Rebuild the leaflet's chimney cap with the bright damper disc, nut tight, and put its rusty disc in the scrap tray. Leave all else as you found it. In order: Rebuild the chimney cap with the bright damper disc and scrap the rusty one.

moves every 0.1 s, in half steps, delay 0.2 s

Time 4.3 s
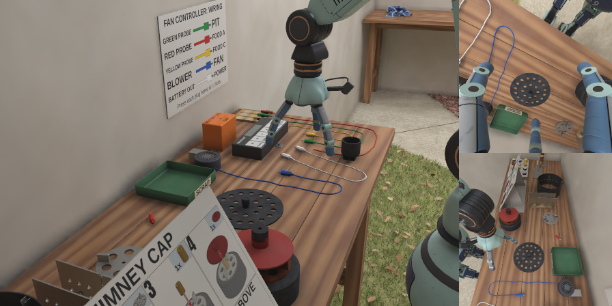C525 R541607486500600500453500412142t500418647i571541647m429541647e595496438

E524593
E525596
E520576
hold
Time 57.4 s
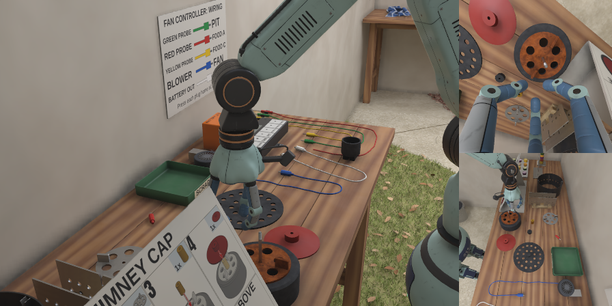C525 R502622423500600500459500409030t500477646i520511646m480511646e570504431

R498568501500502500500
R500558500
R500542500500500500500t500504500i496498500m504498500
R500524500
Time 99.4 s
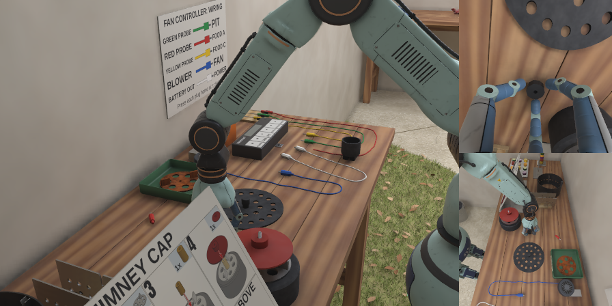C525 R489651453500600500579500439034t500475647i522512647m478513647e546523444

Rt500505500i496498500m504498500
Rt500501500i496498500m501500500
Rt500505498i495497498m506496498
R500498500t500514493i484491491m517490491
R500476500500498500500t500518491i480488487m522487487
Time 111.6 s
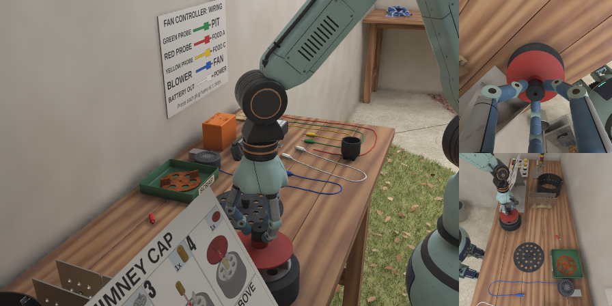C525 R511622420500600500599500489029t500478647i519511647m481512647e576501431

R500502500499610498500t500517491i476486486m521487487
R500500500499612498500t500524487i470483480m528483481
R500500500500610500500
R500500500500610500500m526484483
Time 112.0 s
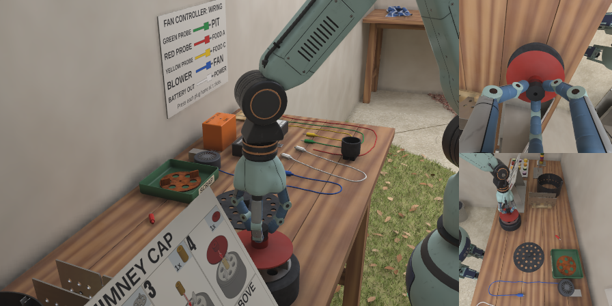C525 R511623420500600500562500422025t500479646i518511646m483511646e575502431

R500498500498612501500t500522489
R500498500500612500500
R500500500500610500500
R500500500500610500500
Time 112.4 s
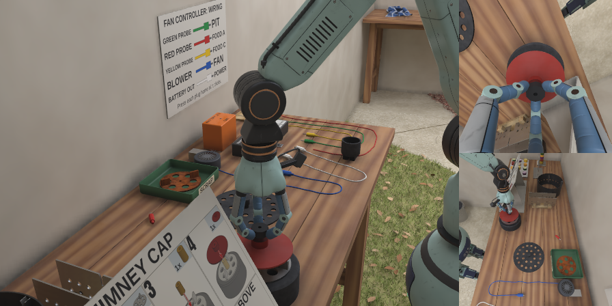C525 R511623420500600500484500401025t500480646i517511646m483510645e575502431

R500498500498610501500
R500500500498610501500
R500500500500610500500
R500500500500610500500
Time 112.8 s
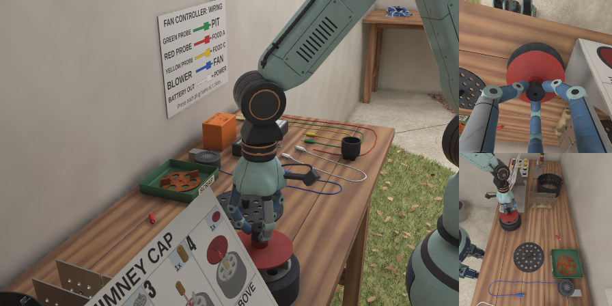C525 R511623420500600500417500444025t500480646i517511646m483510645e575502431

R500500500500610500500t500517492i478486487m520488488
R500500500500610500500t500506498i492495497m507496497
R500500500498602501500t500499500i501501500m499500500
R500500500498562501500t500497500i502502500m497501500
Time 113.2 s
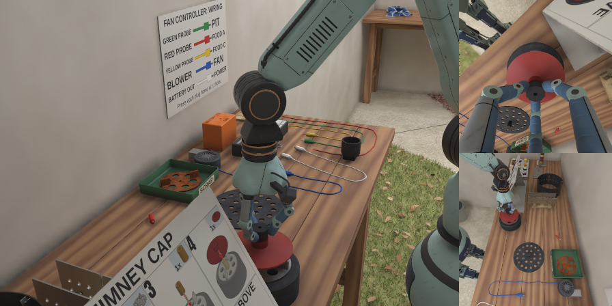C525 R511623420501600500406500534025t500479646i518511646m483510646e575502431

R500500500500522500500t500495500i504503500m496502500
Rt500495500i505503500m495503500
Rt500496500
R500500500500492500500i503501500
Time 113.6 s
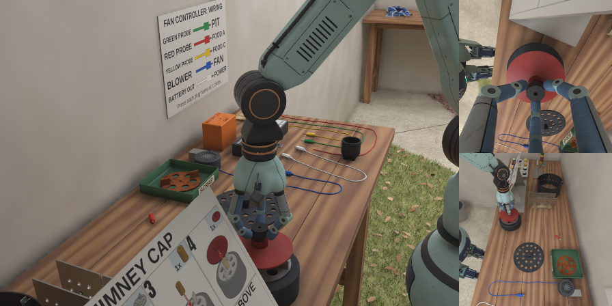C525 R511623420500600500419500558033t500475646i521513647m479512646e575502431

R500500500500454500500i501500500
R500500500500414500500
R500500500500394500500
R500500500500390500500
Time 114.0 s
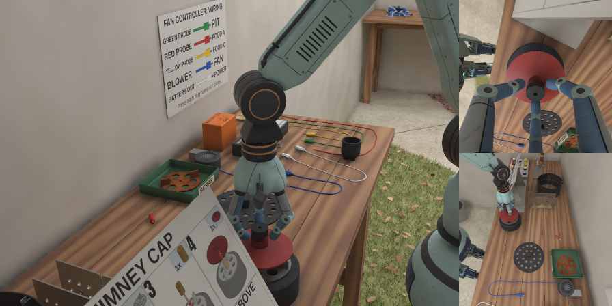C525 R511623420500600500408500538040t500472646i524514647m476514646e575502431

R500500500500390500500
R500500500501388502500
R500500500503390501500
R502500499502390499500
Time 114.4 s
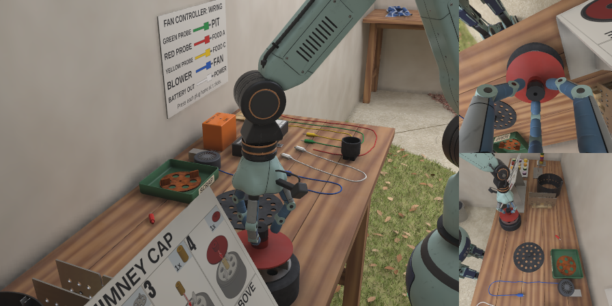C525 R511623420500600500409500459040t500472646i524514647m476514646e576502431

R500500500500390500500
R500500500500390500500
R500500500502390499500
R500500500502388499500
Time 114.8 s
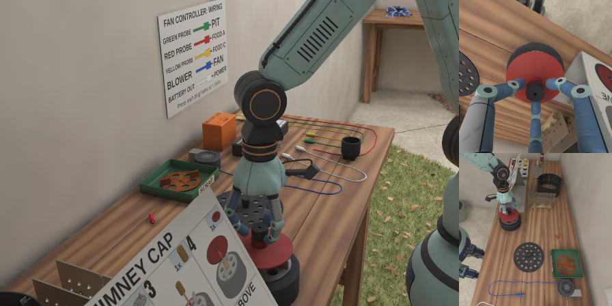C525 R511623420500600500478500402040t500472646i524514647m476514646e576502431

R500500500500392500500
R500500500500392500500
R500500500500390500500
R500500500500390500500t500504501i496497500m503498501
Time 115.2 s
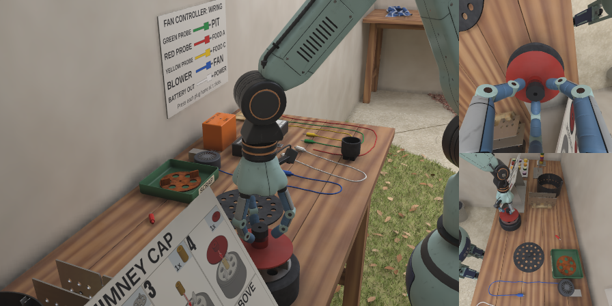C525 R511623420500600500549500413040t500472646i524514647m476514646e575502431

R500500500500390500500
R500500500501398502500t500505500i496497500m503497500
R500500500501436502500t500506500i495497500m505497500
R500500500500484500500t500506500i495497500m505497500
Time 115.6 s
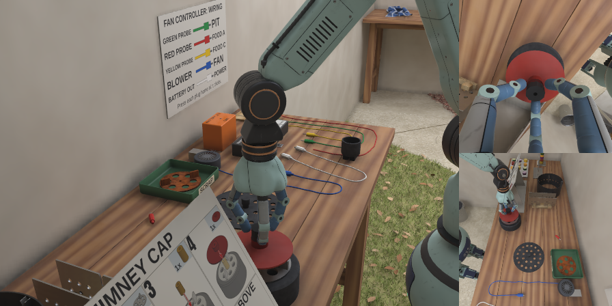C525 R511623420500600500597500476034t500475647i521512647m478513647e576502431

R500500500499542498500t500501500i495497500
R500500500500588500500t500506497i493496497m506496497
R500502500500608500500t500515492i482491490m516489490
R500500500498610501500t500523488i473486482m526483482
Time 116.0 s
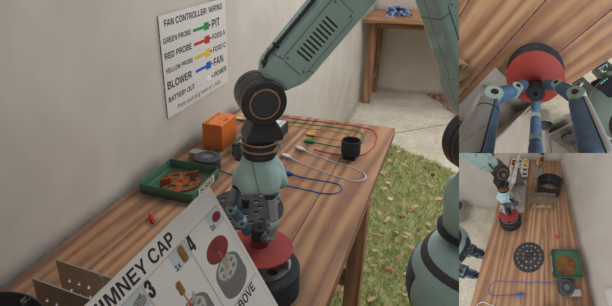C525 R511623420500600500596500472028t500478648i519510648m481512648e576502431

R500500500498610501500t500525487i471485480m528482480
R500500500500610500500i471486481m527482481
R499498498500610500500t500523488m526481481
R499498498500610500500
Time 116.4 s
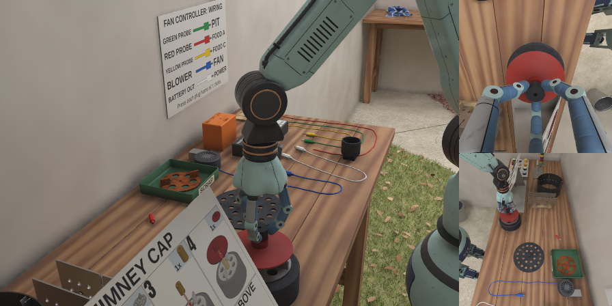C525 R511623420499600500545500411024t500480646i517509646m483512646e576502431

R500498500500610500500
R500498500497612499500
R500498500498610501500
R498498501500610500500
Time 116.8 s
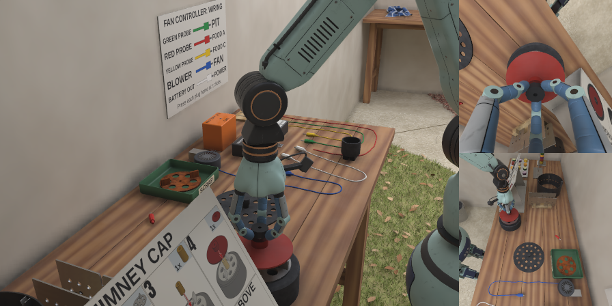C525 R511623420500600501465501406024t500480646i517509646m483512646e575502431

R498498501500610500500i471487481m526480481
R500498500498610501500
R500498500498610501500
R499500503500610500500t500518492i478490487m521485487
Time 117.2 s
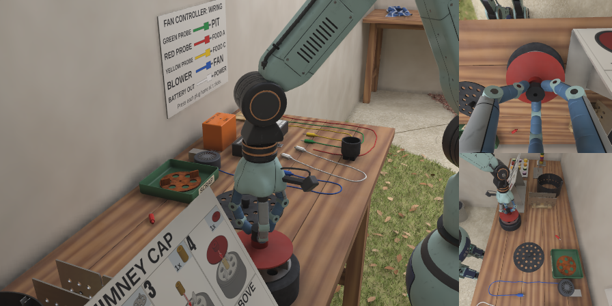C525 R511623420500600501407500463024t500480646i517509646m483512646e575502430

R499500503500610500500t500506498i492496497m508494497
R501498502498602501500t500499500i501500500m499501500
R501500502498566501500t500497500i502502500m497502500
Rt500495499i503503499m496502499
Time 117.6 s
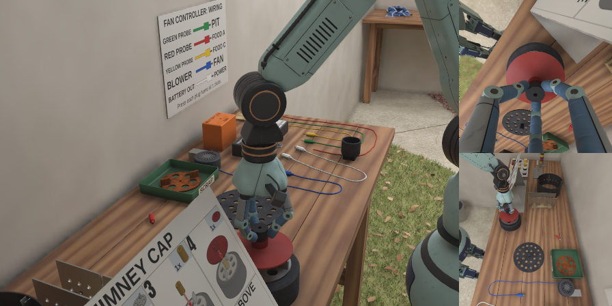C525 R511623420500600500409500542026t500479647i518509647m482512647e575502431

R500500500t500494499i505505499m494502499
Rt500495500i505504500m496501500
R500500500500492500500t500498500i503502500
R500500500500454500500
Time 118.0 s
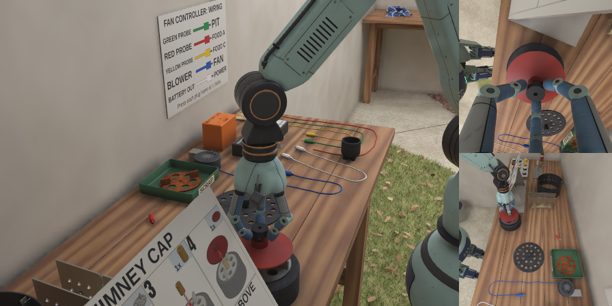C525 R511623420500600500419500558039t500472646i523514646m477515646e575502431

R500500500502414499500
R500500500502396499500
R500500500500392500500
R500500500500390500500
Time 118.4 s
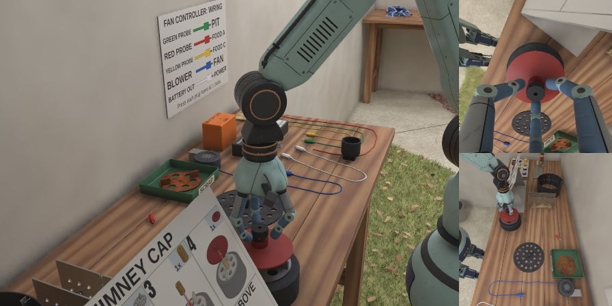C525 R511623420500600500402500519040t500472646i524514646m476515646e575502430

R500500500500388500500
R500500500500390500500
R500500500502390499500
R500498500502392499500
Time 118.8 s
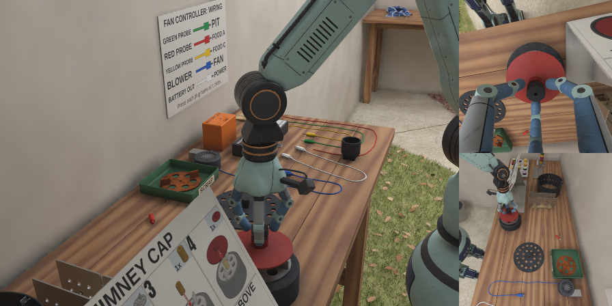C525 R511623420500600500420500440040t500472646i524514646m476515646e575502431

R500498500500390500500
R500500500500390500500
R500500500501392502500
R499500498501390502500
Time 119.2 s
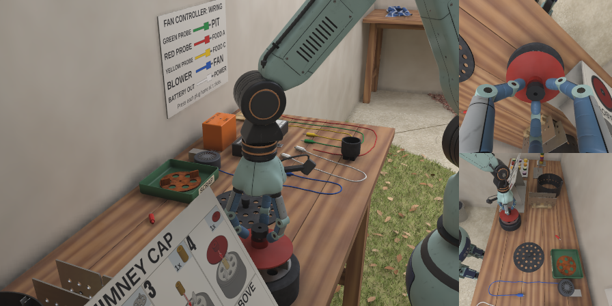C525 R511623420500600500489500401040t500472646i524514646m476515646e575502431

R500500500500392500500
R500500500502392499500
R500500500500390500500t500504500i497498500m503497500
R500500500500388500500
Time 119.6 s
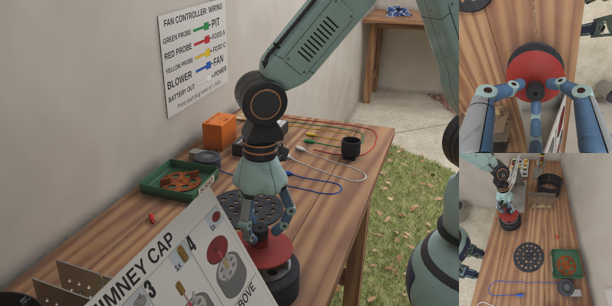C525 R511623420500600500565500424040t500472646i524514646m476515646e575502431

R500500500500398500500t500504500i497498500m504497500
R500500500500434500500t500504500i496498500m504498500
R500500500500486500500t500504500m504498500
R500500500500542500500t500504500i496498500m504498500
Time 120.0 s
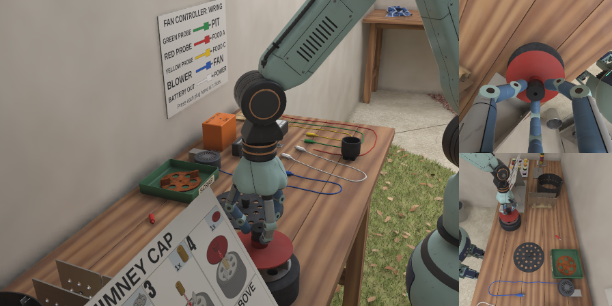C525 R511623420500600500600500491032t500476646i521512646m479512646e575502431

R500500500500588500500t500501500i499500500m501499500
R501500502500606500500t500508496i488494494m511493494
R503500501500610500500t500517491i477488487m522487486
R500500500500610500500t500522488i472485482m528483481
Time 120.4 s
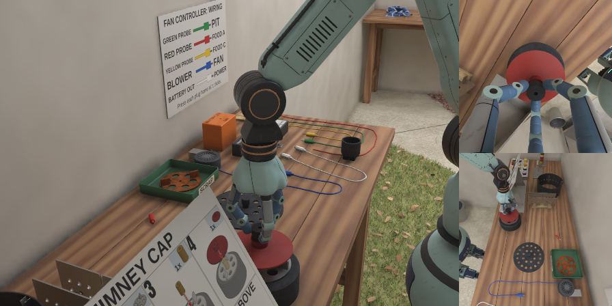C525 R511623420500600500588500453029t500478647i520511647m481511647e576502431

R500500500500610500500
R500498500500610500500
R502498499500608500500i473487483
R500498500500610500500
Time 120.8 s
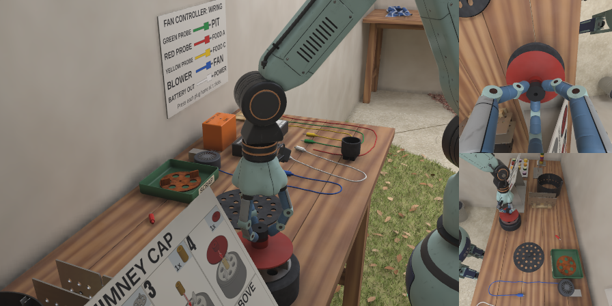C525 R511623420500600500525500403025t500480645i518509645m482510646e575502431

R500498500498610501500
R500498500498610501500
R500498500500608500500
R500498500499610498500
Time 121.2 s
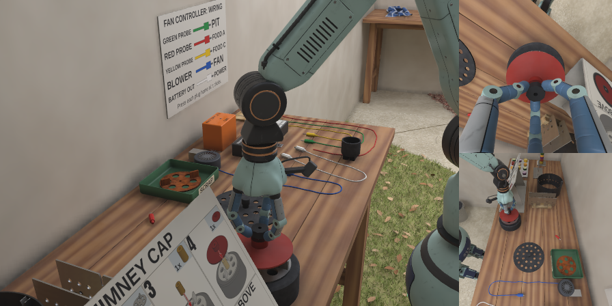C525 R511623420500600500446500416025t500480645i518510645m482510646e575502431

R500498500498610501500
R500498500500610500500
R500498500500608500500t500516492i479490488m521488487
R500500500500608500500t500505498i492496497m508496497
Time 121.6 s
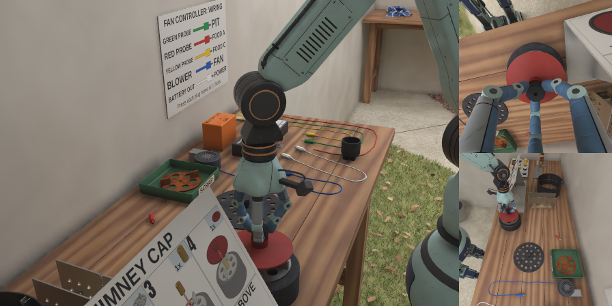C525 R511623420500600500401500483025t500480645i518510645m482510646e575502431

R500500500498604501500t500499500i501500500m499500500
R500498500498566501500t500497500i502502500m497501500
R500500500500524500500t500496500i503502500m496502500
hold
